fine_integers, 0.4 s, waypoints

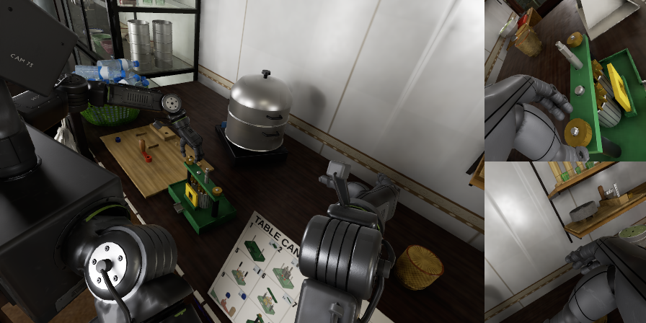R 341 -442 495, 81 48 -33, 53 -84 10, 81, tips 13 -10 103, 18 89 104, 3 90 105, -11 90 102, -24 88 86. L 563 73 168, -1 -1 -100, -3 100 -1, 41, tips 13 -12 104, 20 -66 105, 5 -66 105, -8 -34 55, -18 -33 50. Base. Camera -58 -408 752, 74 32 -59, 49 -86 14
34089,-44158,49531,-22654,-7449,-16490,8060,1254,-1039,10328,1775,8902,10426,331,8964,10527,-1055,8992,10217,-2366,8786,8575,56323,7305,16846,545,-31358,155,4140,1315,-1199,10431,2015,-6602,10509,524,-6595,10504,-812,-3371,5526,-1804,-3269,5012,0,0,0

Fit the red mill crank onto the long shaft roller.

34034,-44129,49557,-22654,-7461,-16506,8060,1252,-1034,10329,1776,8898,10428,330,8961,10529,-1056,8989,10218,-2366,8784,8577,54581,9773,19995,4180,-31149,1905,4129,1375,-1195,10429,2013,-6609,10506,488,-6660,10512,-815,-3381,5490,-1787,-3270,5016,14,11,1
